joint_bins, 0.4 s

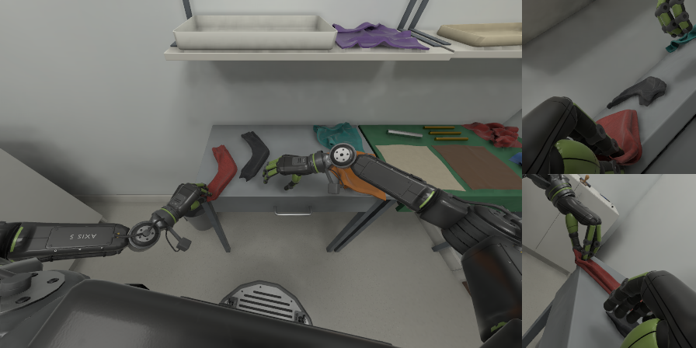R joints 64 33 -75 92 111 -45 -53, 456 23 831, 1 37 -93, 0 93 37, 62, tips 15 8 124, 21 85 126, 4 85 125, -13 86 121, -28 88 109. L joints 40 82 -95 128 -61 -46 125, 396 262 782, 61 -17 -77, -74 23 -63, 0, tips 15 -39 126, 22 -54 127, 4 -53 127, -13 -47 122, -27 -49 110. Torso joints 340. Base. Head 10 50. Camera 97 14 1304, 63 11 -77, 17 -98 0

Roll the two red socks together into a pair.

128 128 128 128 128 128 128 164 128 128 128 128 128 128 128 128 128 128 128 128 128 128 128 130 129 129 130 136 132 122 0 128 125 127 128 130 128 128 130 127 128 128 128 128 128 128 128 128 128 128 128 128
